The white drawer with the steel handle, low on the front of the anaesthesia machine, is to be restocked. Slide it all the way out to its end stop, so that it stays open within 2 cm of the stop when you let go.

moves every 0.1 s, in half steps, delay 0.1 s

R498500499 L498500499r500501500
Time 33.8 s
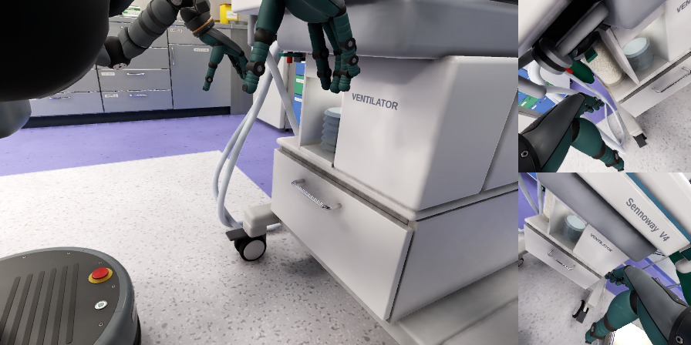C523 R510510347500600500590500544096t515488623i521606624m504606625r487607622l472604602e474495279 L481524446500600500410500456096t515512623i521394624m504394625r487393622l472396602e405507460

L503504493501500498500t500494501i500506501m500506500r500506500l500504502
L511512481501500494500t500489501i500511501m500512500r500512500l500509504
L520524465501502487500t500489501i500512501m500512500r500512500l500508504
L528534451503502484500t500487500i500512500m500512500r500512500
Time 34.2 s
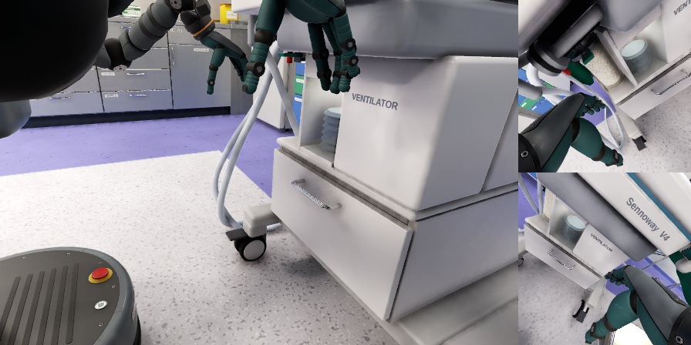C523 R510510347500600500590500544096t515488623i521606624m504606625r487607622l472604602e474495279 L484527442505600501410505457083t515502624i521405626m504404625r487404622l472403606e406510459

L537542440504502480500t500488500i500511500m500512500r500512500l500505503
L542548433503502477500t500488500i500511500m500512500r500512500l500510503
L545552432503502477500t500487500i500511500m500512500r500512500l501510503
L545554432504502476500t500498500i500501500m500500499r500505500l500510501
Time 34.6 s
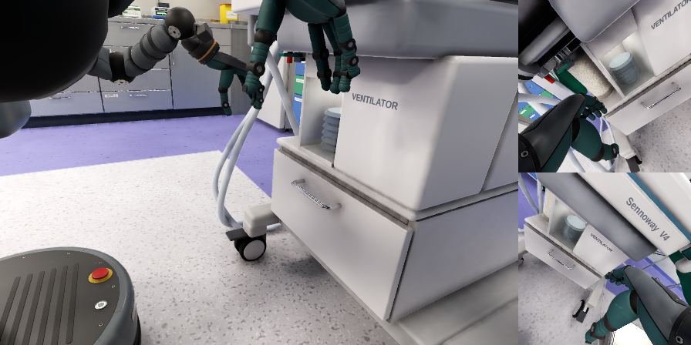C523 R510510347500600500590500544096t515488623i521606624m504606625r487607622l472604602e474495279 L492536430518598503411518458058t515490624i521417626m504416625r488416622l472412609e409516455

L546556435504504476500t500489499i500505499m500502499r500504500l500506499
R497498501 L547556438502504475500t500501500i500503500m500503500r500502500l499496499
L548558440502502475500t500497500i500505500m500504501r500504500l500498499e517542455
L549560443504502476500t500499500i500503500m500504500l500502499e519538452
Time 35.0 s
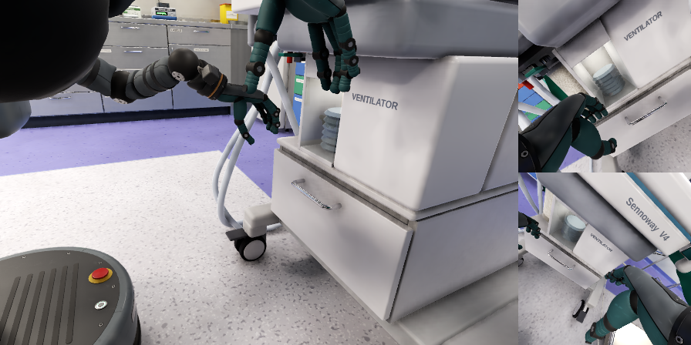C523 R510510347500600500590500544096t515488623i521606624m504606625r487607622l472604602e474495279 L505550414538592505416537461047t515484624i521423625m504422625r488423622l472415610e414529444

L551560448504502476500t500493500i500503500m500501500
L553564453504502476500t501481497i500509499m500504499l499505499
L550562461503502477500t500497500i500502500m500501500l499501500
L545556472503502479500t500505500i500498500m500502500l500501500
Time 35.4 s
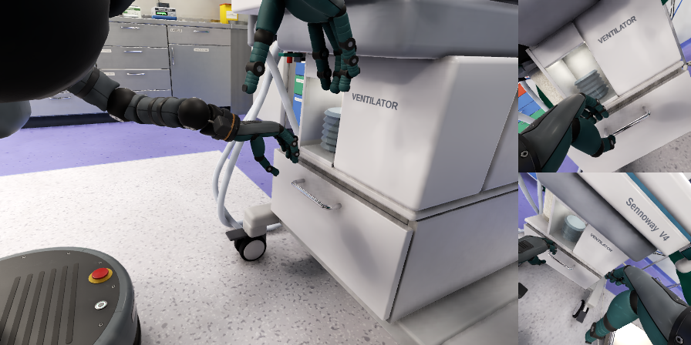C523 R510510347500600500590500544096t515488623i521606624m504606625r487607622l472604602e474495280 L518564403554584507423552464029t516471623i521430625m504425625r488424622l472422609e418538431

L538548482503502484500
L532540492501502487500l500501500
L522530499500500489500
L514518504501500494500
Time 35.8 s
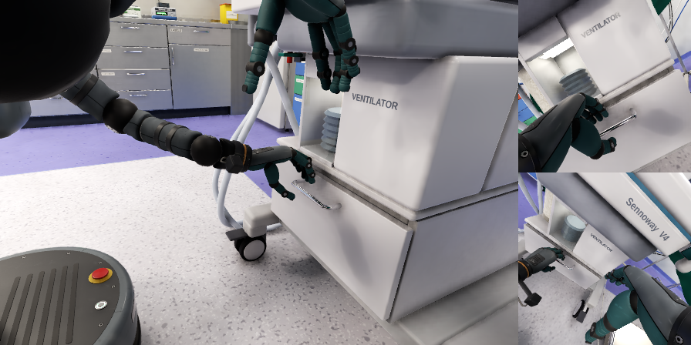C523 R510510347500600500590500544096t515488623i521606624m504606625r487607622l472604602e474495280 L526573400562578507428560466041t515481624i521425625m504425625r488424622l472422609e420541422

L507508503502500496500
hold
hold
hold
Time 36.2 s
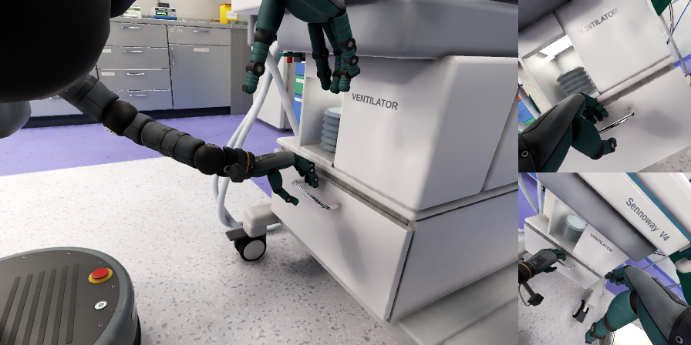C523 R510510347500600500590500544096t515488623i521606624m504606625r487607622l472604602e474495280 L527574400563577508429562466042t515482624i521425625m504425625r488424622l472422609e420541421

hold
hold
L497496501
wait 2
L499500502r500501500l500501500
L505508502498500499500t500496500i500504500m500504500r500505500l500506500
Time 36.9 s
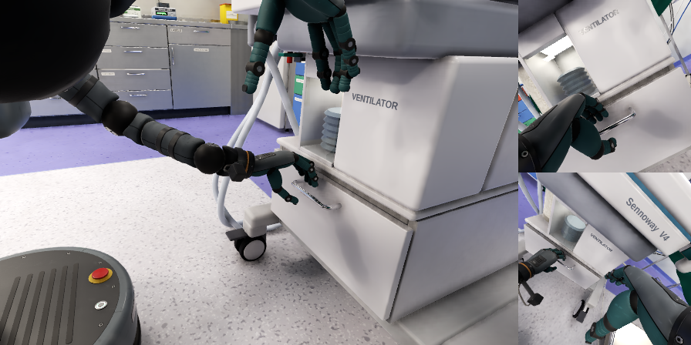C523 R510510347500600500590500544096t515488623i521606624m504606625r487607622l472604602e474495280 L527574400563577508429562466042t515482624i521425625m504425625r488425622l472422609e420541421

L513514501
L514516502t500496500i500504500m500504500r500505500l500506500
L514516504t500497500i500504500m500504500r500505500l500505500
L510512502t500497500i500504500m500504500r500505500l500505500
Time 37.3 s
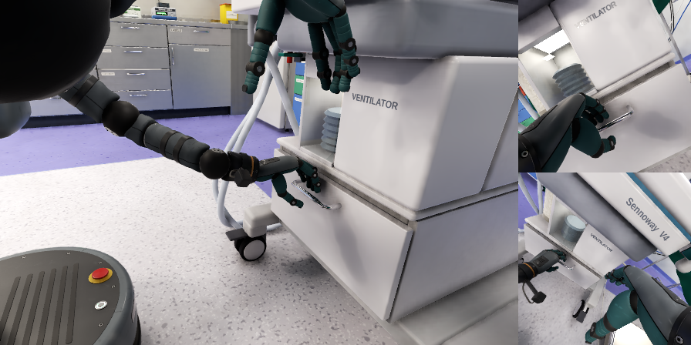C523 R510510347500600500590500544096t515488623i521606624m504606625r487607622l472604602e474495280 L530578401563577507429561466033t515477624i521429625m504430625r488431622l472429609e423540417

L506506501t500497500i500504500m500504500r500505500l500505500
L502504501t500497500i500504500m500504500r500505500l500505500
L500502500t500497500i500504500m500504500r500505500l500505500
L500500500t500497500i500504500m500504500r500505500l500505500
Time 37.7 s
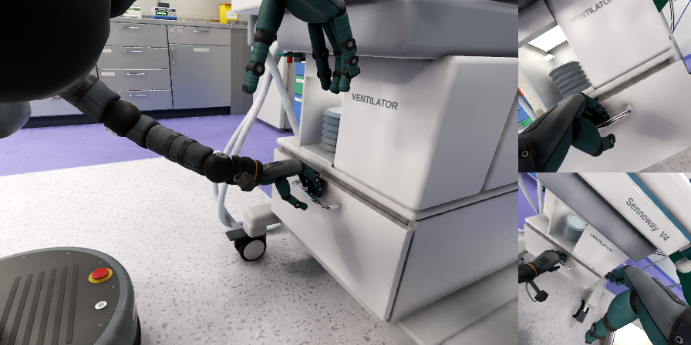C523 R510510347500600500590500544096t515488623i521606624m504606625r487607622l472604602e474495280 L531579401563577507429562466024t515474624i521434625m504435625r488437622l472436609e424540416

Lt500496500i500504500m500504500r500505500l500505500
Li500504500m500504500r500505500l500505500
Lt499496500i500505500m500504500r500505500l501500500
Lt499496500i500505500m500504500r500505500l500499500
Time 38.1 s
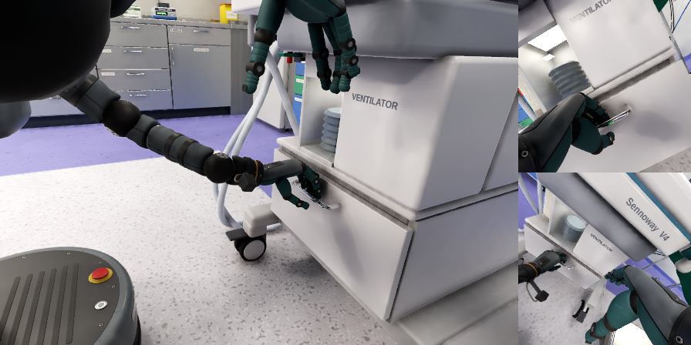C523 R510510347500600500590500544096t515488623i521606624m504606625r487607622l472604602e474495280 L531579401563577507429562466016t515470624i521439625m504440625r488443622l472440609e424540416

Lt500496500i500505500m500504500r500505500
Lt500496500i500500499m500504500r500505500
Lt500496500i500499499m500504500r500501500
Lt500496500m500504500r500500499
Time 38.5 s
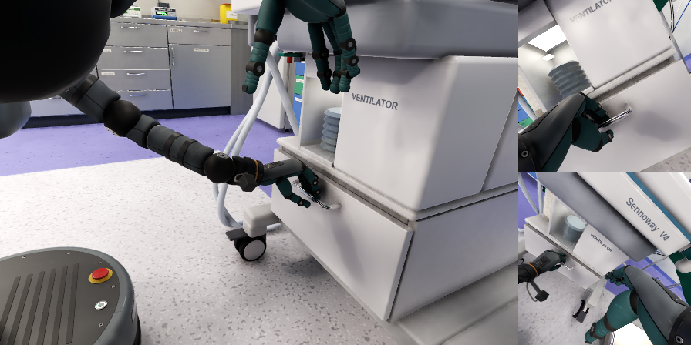C523 R510510347500600500590500544096t515488623i521606624m504606625r487607622l472604602e474495280 L531579401563577507429562466008t515466624i521440625m504444625r487447622l472438609e424540416

Lt500496500i500499500m500505500
Lt500496500i500499500
L491498496t500496500m500499499
L480498491t500496500m500499499e493504512
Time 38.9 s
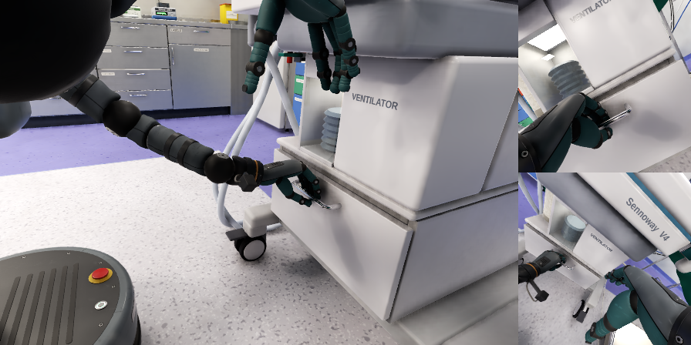C523 R510510347500600500590500544096t515488623i521606624m504606625r487607622l472604602e474495280 L531579401563577507429562466004t515461624i521439625m504447626r487446622l472438609e424540416

L463498484t500496500i500499500
L446496474t501493497i500505499m500506498
L428498466t502482492i499511497m500510497r501505498l501503499
L417498461t504472484i499517494m501512495r501506498l501503499
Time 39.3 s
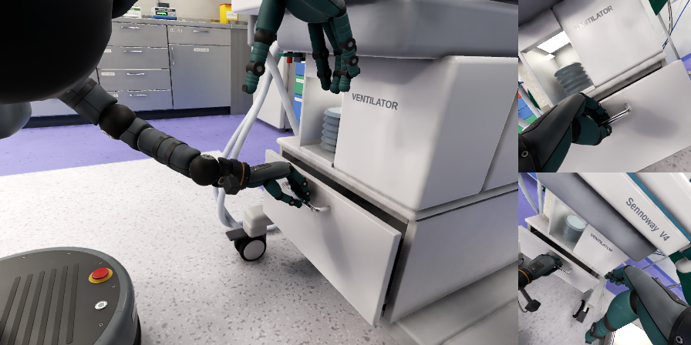C523 R510510347500600500590500544096t515488623i521606624m504606625r487607622l472604602e474495280 L520579396563577507429561466000t516456623i521439625m504446626r487445622l472437609e416545420

L410496456t504470482i499518493m501511494r501506497e450528515
L410492456m501509495e454524510
L410490456t503474485r500503499l500503500e455524504
L410488456r500501500e454522500
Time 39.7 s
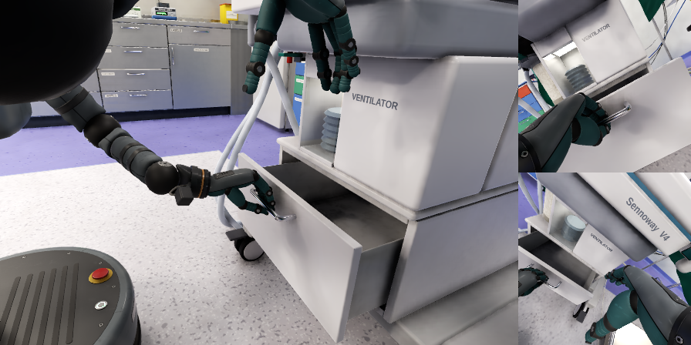C523 R510510347500600500590500544096t515488623i521606624m504606625r487607622l472604602e474495280 L500580386563577507429561466000t516452621i521443624m504451624r488449620l473439609e405551423

L410488456t503474485m500506497e454520495
L410488456r501502499l500503499e454520491
L410490456e455520489
L408490455e456518485
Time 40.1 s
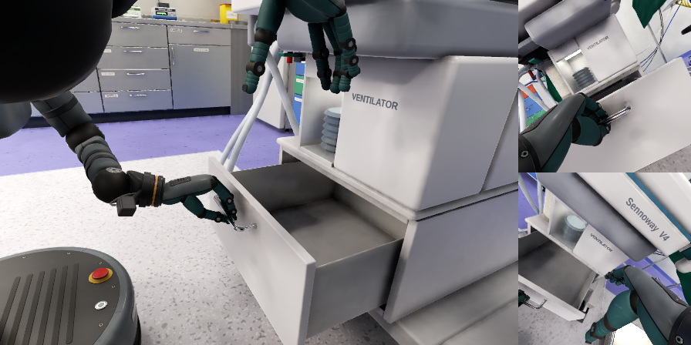C523 R510510347500600500590500544096t515488623i521606624m504606625r487607622l472604602e474495280 L481580377563577507429561466000t516453622i521443624m503451624r488449620l472440609e395555421

L414488458e459514484
L423488462e462512483
L437490470e470510485
L449490476
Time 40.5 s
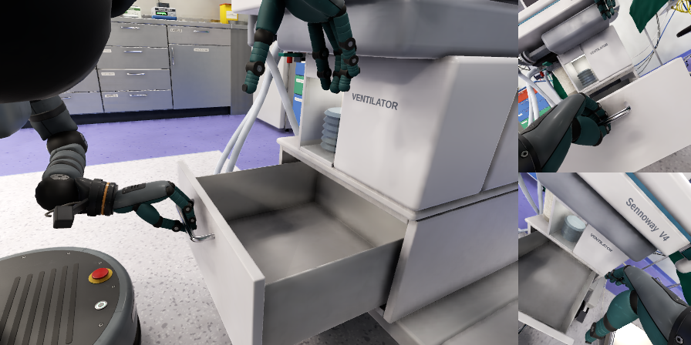C523 R510510347500600500590500544096t515488623i521606624m504606625r487607622l472604602e474495280 L464580369563577507429561466000t516453622i521443624m503452624r488449620l472440609e386558418

L459490480
L465490485t503473485i499515494r500501500l501503500
L473488488
L480490491
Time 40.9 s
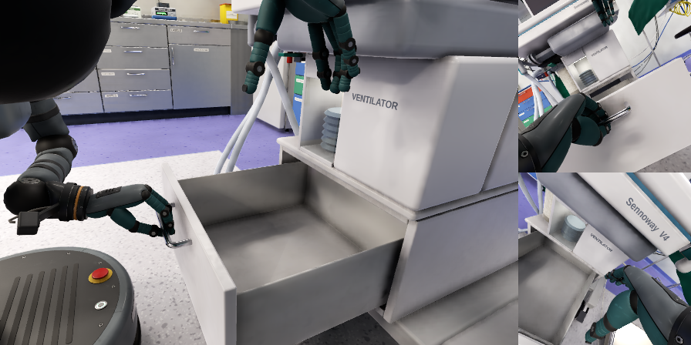C523 R510510347500600500590500544096t515488623i521606624m504606625r487607622l472604602e474495280 L457580365563577507429561466000t516454622i520443624m503452624r488449621l472440609e382559416

L484490493
L487490494i500515493m501505498l501504499
L489490495t504471483m501508496r500503499l501503499
hold
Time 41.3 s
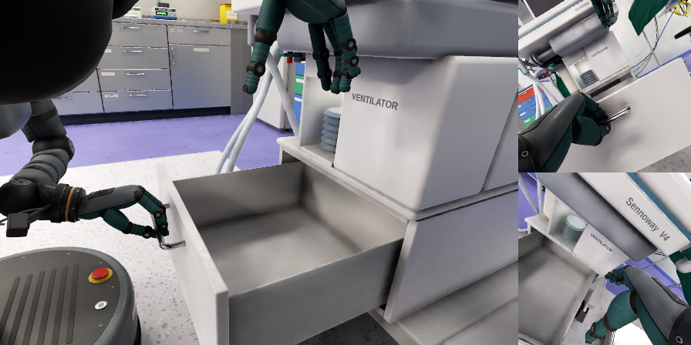C523 R510510347500600500590500544096t515488623i521606624m504606625r487607622l472604602e474495280 L456580365563577507429561466000t516453622i520443624m503451624r488449621l472440610e381559415

hold
Lt502485493i500508497m502504498r500501499l500502500
Lt500501500i500500501m501500500r500499500l500500501
Li500499500m501499500l500499500
Lt500501500i500499500m500498500r500498500l500498500
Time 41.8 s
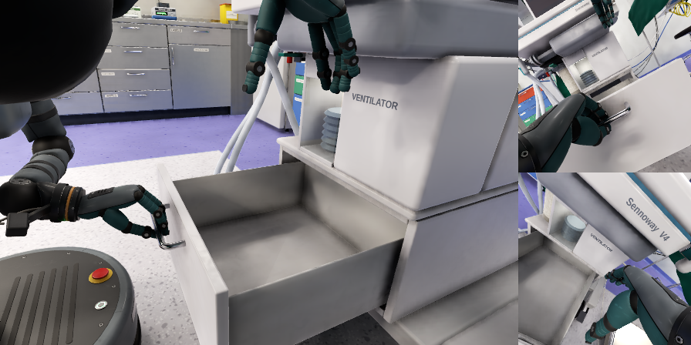C523 R510510347500600500590500544096t515488623i521606624m504606625r487607622l472604602e474495280 L456580365563577507429562466000t516456623i521441625m503450625r487448621l471439610e381559415

Lt500499499i500499499m500499499r500499499l500498500
Lt501499499i500499499m500500498r501499499l500498500
Lt500508500i500492500m500492498r500490499l501493499
Lt500514500i500487500m500485498r501489499
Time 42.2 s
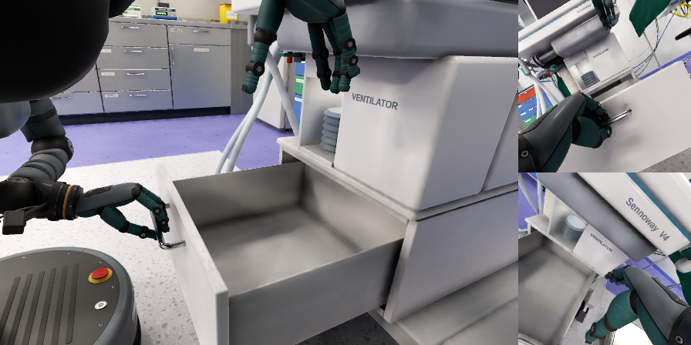C523 R510510347500600500590500544096t515488623i521606624m504606625r487607622l472604602e474495280 L455579364564577507429562465005t515460623i521437625m502443626r488442622l472436610e381559415

Lt500517500i500488500m502486498r501490499
Lt500509501i500496500m502490499r500494500
Lt500503501i500503500m502499501r500498501
Lt500499501i500506500m501503501r499500501
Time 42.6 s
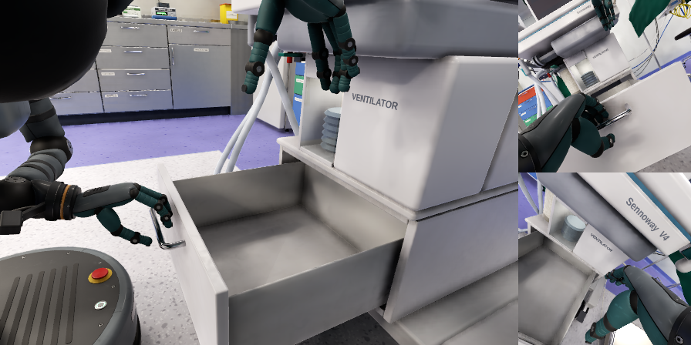C523 R510510347500600500590500544096t515488623i521606624m504606625r487607622l472604602e474495280 L455579364564577507429562466031t515475624i521427625m504429624r488432621l473431609e381560415

L497502501i500505500
hold
hold
hold
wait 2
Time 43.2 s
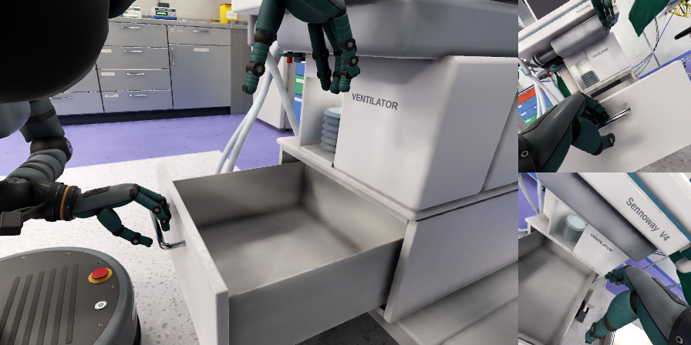C523 R510510347500600500590500544096t515488623i521606624m504606625r487607622l472604602e474495280 L454579364563577507429562466025t515473624i521433625m504433625r487432622l473431609e381560415

hold
L495492498t500503500i500497500m500496500r500497500l500496500
L487486494t500509500i500491500m500491500r500491500l500491500
L477478492t500514500i500486500m500486500r500486500l500486500
L471472492t500517500i500483500m500483500r500484500l500483500
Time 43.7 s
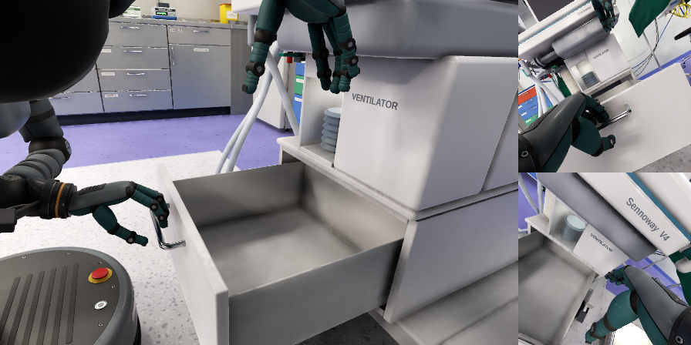C523 R510510347500600500590500544096t515488623i521606624m504606625r487607622l472604602e474495280 L452576363563577507429561466041t515481625i521425625m504425625r487424622l473422609e379560414

L465470500t500518500i500482500m500482500r500482500l500483498e489500504
L463472510t500519500i500482500m500482500r500483500l500485496
L468476519t500518499i500482499m500482500r500483500l500487494
L473482523t500515498i500487499m500486500r500485499l499490495
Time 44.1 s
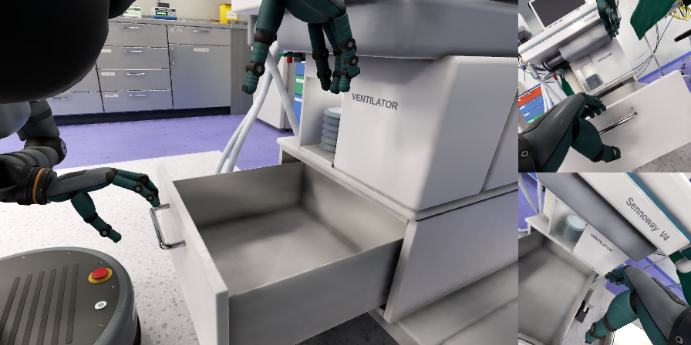C523 R510510347500600500590500544096t515488623i521606624m504606625r487607622l472604602e474495280 L445571364563577507429561466081t515501625i521405625m504405625r487405622l473404607e377560415

L480486520m500491500
L486492511
hold
L497498501
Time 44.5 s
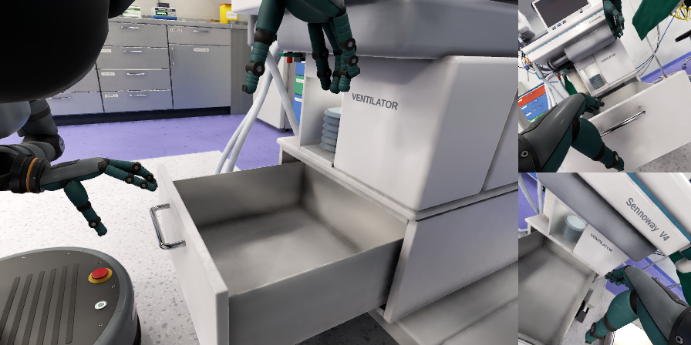C523 R510510347500600500590500544096t515488623i521606624m504606625r487607622l472604602e474495280 L441568367563577507429562466096t515512623i521395624m504394625r487393621l472396603e373559419

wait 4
L500500500
L500502500
hold
hold
hold
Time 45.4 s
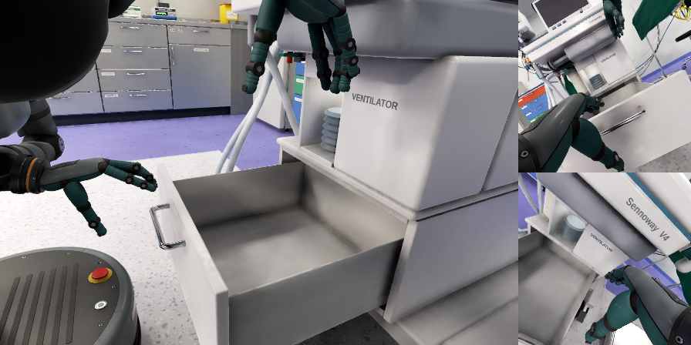C523 R510510347500600500590500544096t515488623i521606624m504606625r487607622l472604602e474495280 L441569367563577507429562466096t515512623i521395624m504394625r487393621l472396603e373559419

hold
hold
hold
hold
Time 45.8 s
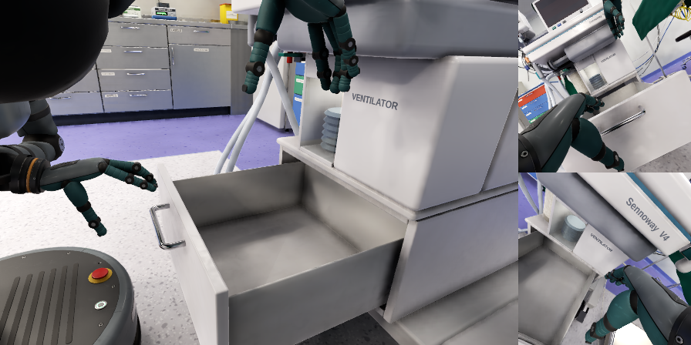C523 R510510347500600500590500544096t515488623i521606624m504606625r487607622l472604602e474495280 L441569367563577507429562466096t515512623i521395624m504394625r487393621l472396603e373559419

hold
hold
hold
hold
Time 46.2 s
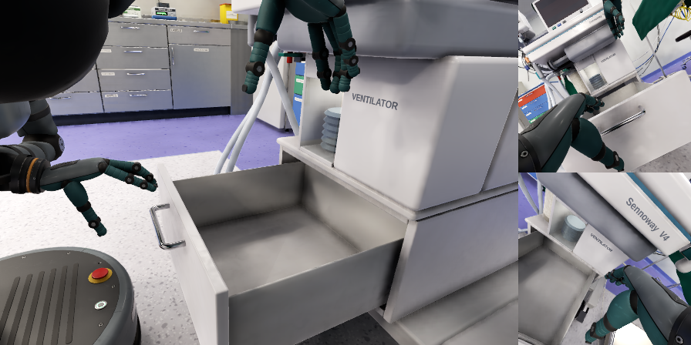C523 R510510347500600500590500544096t515488623i521606624m504606625r487607622l472604602e474495280 L441569367563577507429562466096t515512623i521395624m504394625r487393621l472396603e373559419

done
